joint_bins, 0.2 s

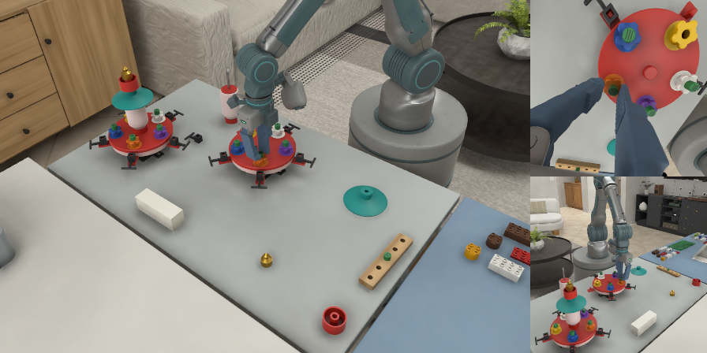R joints 23 19 114 -1 48 -111, 479 -184 852, -4 -1 -100, -100 1 4, 25. Torso joints 35. Base. Camera 1216 465 1640, -56 -49 -67, -64 77 -3

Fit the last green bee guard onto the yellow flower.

120 121 128 128 136 129 70 128 128 128 128
